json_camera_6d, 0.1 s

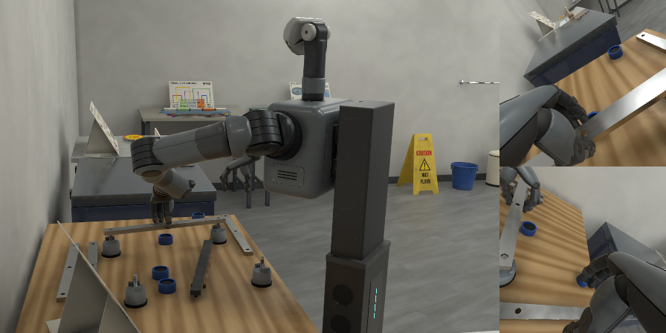R -51 81 2137, -2 98 22, -97 -7 22, 69, tips 16 4 124, 27 89 125, 6 89 125, -16 89 121. L -286 195 1938, 5 97 25, 39 21 -90, 24, tips 17 -28 123, 25 -68 124, 6 -69 124, -15 -69 121. Base. Camera 712, 3 -98 -22
{"right": {"position": [-0.051, 0.081, 2.137], "rotation": [-0.229, 0.209, -0.951, -0.973, -0.073, 0.219], "gripper": 0.069, "thumb": [0.016, 0.004, 0.124], "index": [0.027, 0.089, 0.125], "middle": [0.006, 0.089, 0.125], "ring": [-0.016, 0.089, 0.121]}, "left": {"position": [-0.286, 0.195, 1.938], "rotation": [0.921, -0.140, 0.363, 0.386, 0.207, -0.899], "gripper": 0.024, "thumb": [0.017, -0.028, 0.123], "index": [0.025, -0.068, 0.124], "middle": [0.006, -0.069, 0.124], "ring": [-0.015, -0.069, 0.121]}, "base": [0.000, 0.000, 0.000]}

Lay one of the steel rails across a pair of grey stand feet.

{"right": {"position": [-0.051, 0.081, 2.137], "rotation": [-0.229, 0.209, -0.951, -0.973, -0.073, 0.219], "gripper": 0.069, "thumb": [0.017, 0.004, 0.124], "index": [0.028, 0.088, 0.125], "middle": [0.006, 0.090, 0.125], "ring": [-0.016, 0.089, 0.121]}, "left": {"position": [-0.286, 0.199, 1.938], "rotation": [0.921, -0.140, 0.363, 0.386, 0.208, -0.899], "gripper": 0.009, "thumb": [0.020, -0.054, 0.113], "index": [0.025, -0.052, 0.119], "middle": [0.006, -0.062, 0.122], "ring": [-0.014, -0.065, 0.120]}, "base": [0.000, 0.000, 0.000]}
